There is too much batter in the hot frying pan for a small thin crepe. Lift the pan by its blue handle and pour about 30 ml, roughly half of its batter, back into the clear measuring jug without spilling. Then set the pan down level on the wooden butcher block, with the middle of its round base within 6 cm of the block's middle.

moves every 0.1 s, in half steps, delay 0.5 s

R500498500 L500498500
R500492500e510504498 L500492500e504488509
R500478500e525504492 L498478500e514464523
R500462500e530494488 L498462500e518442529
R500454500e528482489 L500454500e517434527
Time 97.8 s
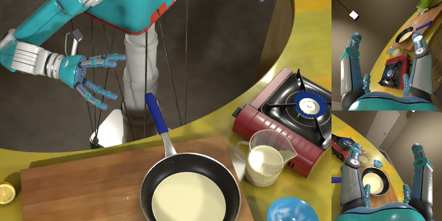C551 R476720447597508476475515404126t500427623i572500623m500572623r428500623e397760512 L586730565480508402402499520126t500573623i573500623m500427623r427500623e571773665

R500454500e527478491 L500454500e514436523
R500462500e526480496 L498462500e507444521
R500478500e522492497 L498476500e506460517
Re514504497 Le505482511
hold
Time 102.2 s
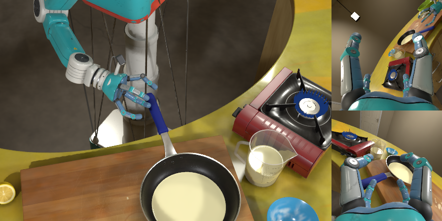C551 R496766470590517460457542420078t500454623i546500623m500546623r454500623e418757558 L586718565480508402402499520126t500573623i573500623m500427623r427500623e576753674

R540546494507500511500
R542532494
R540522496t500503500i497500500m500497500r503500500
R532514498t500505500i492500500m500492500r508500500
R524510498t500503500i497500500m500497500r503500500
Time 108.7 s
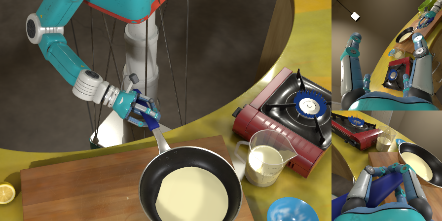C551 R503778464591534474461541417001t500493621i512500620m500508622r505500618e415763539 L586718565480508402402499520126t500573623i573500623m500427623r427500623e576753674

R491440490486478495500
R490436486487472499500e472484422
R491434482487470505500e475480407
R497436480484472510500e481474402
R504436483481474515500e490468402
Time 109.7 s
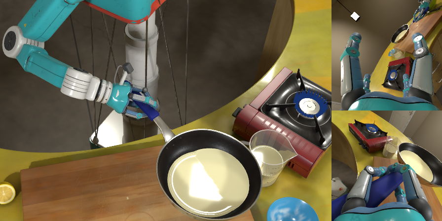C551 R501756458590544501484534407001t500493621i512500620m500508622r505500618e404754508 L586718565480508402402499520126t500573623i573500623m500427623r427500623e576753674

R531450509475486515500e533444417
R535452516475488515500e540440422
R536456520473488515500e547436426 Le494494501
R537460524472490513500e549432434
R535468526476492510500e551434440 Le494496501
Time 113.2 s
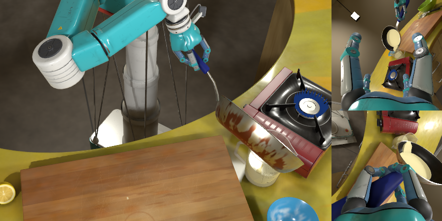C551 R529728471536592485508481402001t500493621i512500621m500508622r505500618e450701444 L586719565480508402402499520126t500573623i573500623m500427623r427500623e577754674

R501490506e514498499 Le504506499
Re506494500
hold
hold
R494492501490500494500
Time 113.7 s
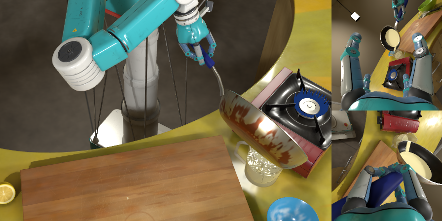C551 R531727474531593481509477403001t500493621i512500621m500508622r505500618e459701444 L586719565480508402402499520126t500573623i573500623m500427623r427500623e576753674

R496492501
hold
hold
hold
hold
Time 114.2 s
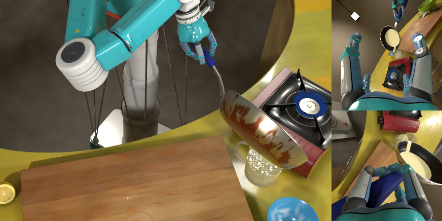C551 R531726474531593481509477403001t500493621i512500621m500507622r505500618e460701444 L586718565480508402402499520126t500573623i573500623m500427623r427500623e576753674

hold
R496492501494500491500
R486498493499500486500
R473506482503500481500
R466508478507500478500e389470518
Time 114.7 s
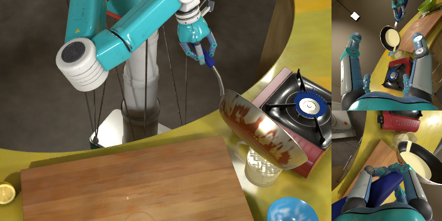C551 R531726474531593480509476403001t500493621i512500621m500507622r505500618e460701444 L586718565480508402402499520126t500573623i573500623m500427623r427500623e576753674

R465506476509500477500e385452525 Le498498500
R470504479508500475500e393448533
R475502482506502476500e413464532 Le494498501
R477500483505500478500
R481500482503500479500
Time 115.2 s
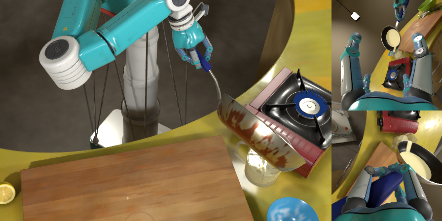C551 R527729470539591487508483402001t500493621i512500621m500508622r505500618e444699445 L586718565480508402402499520126t500573623i573500623m500427623r427500623e577754674

R488492486498502482500
R494492493
hold
hold
hold
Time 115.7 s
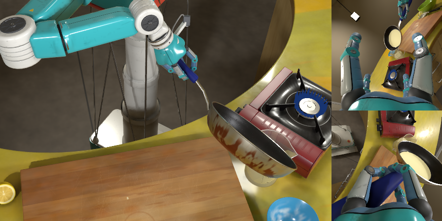C551 R520732465552585499507495400001t500493621i512500621m500508622r505500618e422696453 L586718565480508402402499520126t500573623i573500623m500427623r427500623e576753674

R500490502494500491500
R496492501496500491500
R484492494499500486500
R469496485501502481500
R455502476506506476500
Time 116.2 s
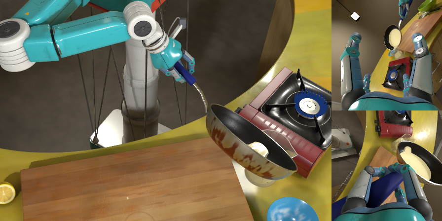C551 R520732464552585498506495400001t500493621i512500621m500508622r505500618e421698454 L586718565480508402402499520126t500573623i573500623m500427623r427500623e576753674

R444508473510508473500
R437514472511508468500
R434520475510510467500
R433526480510512467500
R434532484508512467500
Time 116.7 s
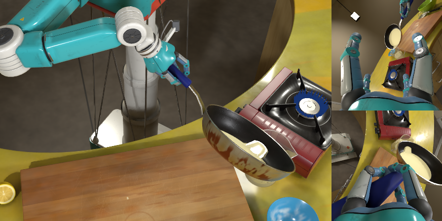C551 R514733461559581504504502400001t500493621i512500621m500508622r505500618e413711461 L586718565480508402402499520126t500573623i573500623m500427623r427500623e576753674

R437536487508512467500
R438540493508514467500e485558605
R439544497508516467500e493554605
R438550501506516467500e506552608
R439554505504518468500e517550607
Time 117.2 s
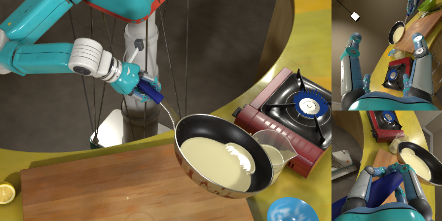C551 R497742455577563510497519402001t500493621i512500621m500508622r505500618e398734487 L586718565480508402402499520126t500573623i573500623m500427623r427500623e576753674

R440558509503522470500e526546605
R439562511500524475500e527538600
R443564512495524481500e529528590
R453564510493522487500e531526573
R467558508492518492500e532524552
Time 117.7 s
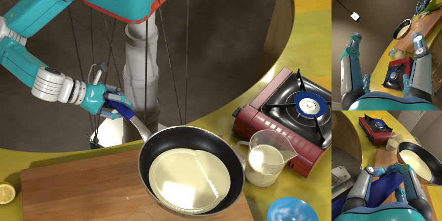C551 R480756454591542504488534407001t500493621i512500621m500508622r505500618e395746514 L586718565480508402402499520126t500573623i573500623m500427623r427500623e576753674

R479552507492512494500e531522533
R488544503491506496500e528520520
R496534501491502496500e525520508
R500526502e521518503
R500518502490500494500e519514501
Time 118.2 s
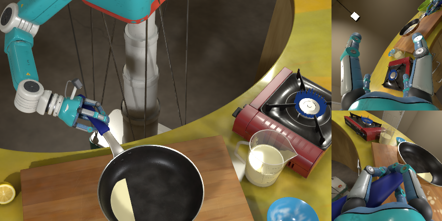C551 R466775455593533485472540413001t500493621i512500621m500508622r506500618e401752535 L586718565480508402402499520126t500573623i573500623m500427623r427500623e576753674

R500514502e515512502
R500508502493500496500e511510501
R499502502495500497500e508506500
R499498502496500501500e504502499
R500498502499500502500r527500469e500500498
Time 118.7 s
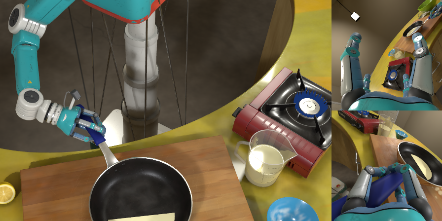C551 R464786456593533482469540414001t500493621i512500621m500508622r506500618e405755537 L586718565480508402402499520126t500573623i573500623m500427623r427500623e576753674

R499496502500500502500e499500496
R498496500500500502500r527500470e499500496
Re500500498
Rt500522482i467500472m500466466r524500472e500500500
Re502500500
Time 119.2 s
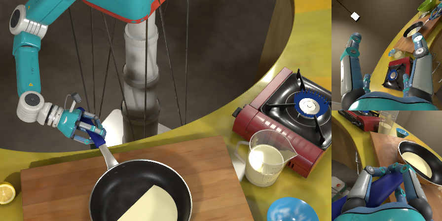C551 R464788456592534483469541414000t500493621i512500621m500507622r506500618e405756536 L586718565480508402402499520126t500573623i573500623m500427623r427500623e576753674

Re502500501
Re502500501
Re502502501
R500498502506502507500t500519485i469500475m500469470r521500476e502502501
Rt500501497i487500491m500489490r501500496
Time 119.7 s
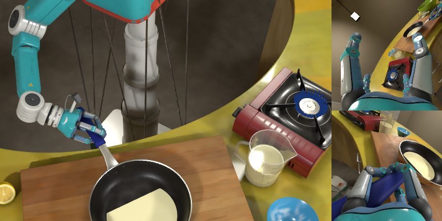C551 R464788456592535484469541414000t500495620i514500621m500504621r508500616e404755536 L586718565480508402402499520126t500573623i573500623m500427623r427500623e576753674

R498500500t500472504i518500502m500522502r469500507
Rt500460504i533500502m500544502r443500508
Rt500461503i533500503r441500508
Rt500477499i525500500m500528500r462500501
Rt500492499i510500499r485500498
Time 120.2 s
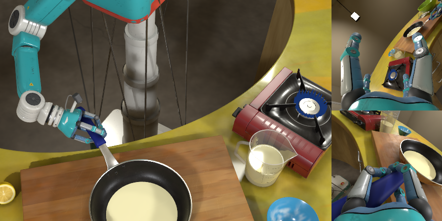C551 R465788456591538485468543415000t500494620i515500621m500504621r509500616e405756536 L586718565480508402402499520126t500573623i573500623m500427623r427500623e576753674

R500498500r496500499
hold
hold
R500500500
hold
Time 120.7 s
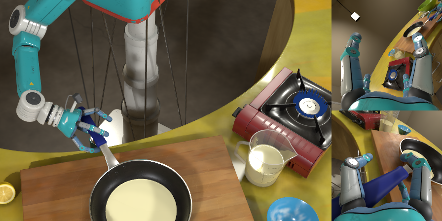C551 R464788456591538484467543416083t500451623i549500623m500547623r452500623e405755536 L586718565480508402402499520126t500573623i573500623m500427623r427500623e576753674

hold
hold
hold
R498496500
hold
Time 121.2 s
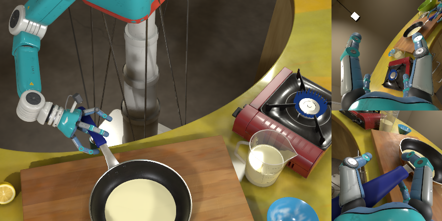C551 R464788456591538484467543416084t500451623i549500623m500548623r451500623e405756536 L586718565480508402402499520126t500573623i573500623m500427623r427500623e576753674

R498496500
hold
R498496500
hold
R498496500
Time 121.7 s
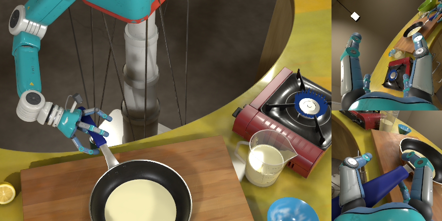C551 R464788456591539484467543416084t500451623i549500623m500548623r451500623e405755536 L586718565480508402402499520126t500573623i573500623m500427623r427500623e576753674

R498496499
R496496499
R496496499
R492494500
R485492500
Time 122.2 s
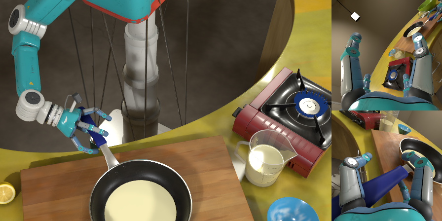C551 R464788456591539484467543416084t500451623i549500623m500548623r451500623e404755536 L586718565480508402402499520126t500573623i573500623m500427623r427500623e576753674

R477490498
R466484496
R453474495
R449464494
R449450494
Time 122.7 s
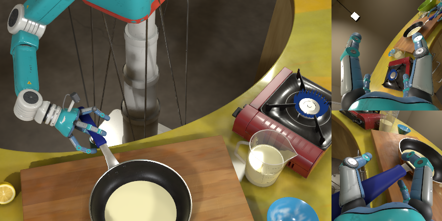C551 R462787456591538484467543416084t500451623i549500623m500548623r451500623e403754536 L586718565480508402402499520126t500573623i573500623m500427623r427500623e576753674

R453440495
R460438498
R472448497
R487472497
hold
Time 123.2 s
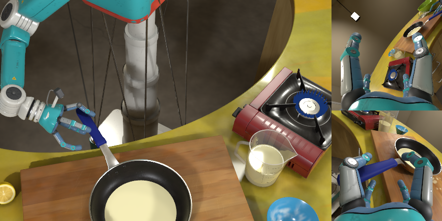C551 R450778454591538484467543416084t500451623i549500623m500548623r451500623e398749536 L586718565480508402402499520126t500573623i573500623m500427623r427500623e576753674

hold
hold
hold
hold
R500500498
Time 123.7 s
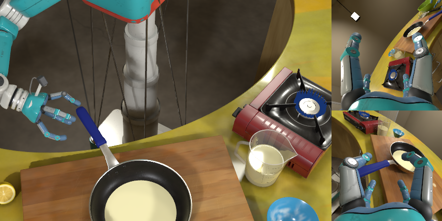C551 R444768453591538484467543416084t500451623i549500623m500548623r451500623e393744535 L586718565480508402402499520126t500573623i573500623m500427623r427500623e576753674

hold
hold
hold
hold
hold
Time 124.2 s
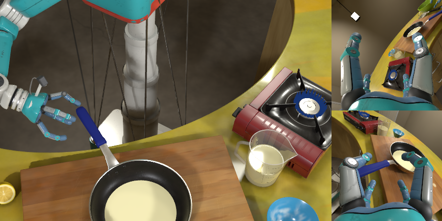C551 R444768453591538484467543416084t500451623i549500623m500548623r451500623e393744535 L586718565480508402402499520126t500573623i573500623m500427623r427500623e576753674

hold
hold
hold
hold
hold
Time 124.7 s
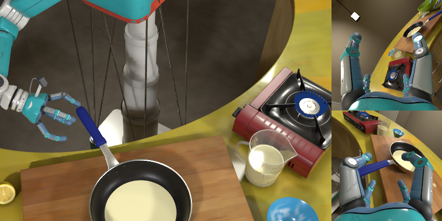C551 R444769453591538484467543416084t500451623i549500623m500548623r451500623e393744535 L586718565480508402402499520126t500573623i573500623m500427623r427500623e576753674

hold
hold
hold
hold
hold
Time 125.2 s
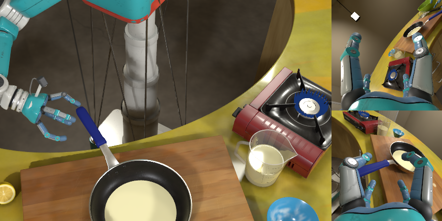C551 R444769453591538484467543416084t500451623i549500623m500548623r451500623e393744535 L586718565480508402402499520126t500573623i573500623m500427623r427500623e576753674

hold
hold
hold
hold
hold
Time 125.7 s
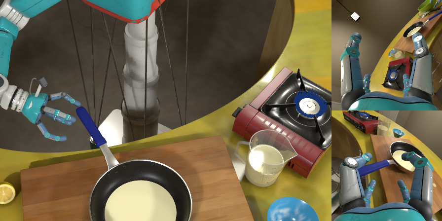C551 R444769453591538484467543416084t500451623i549500623m500548623r451500623e393744535 L586718565480508402402499520126t500573623i573500623m500427623r427500623e576753674

done
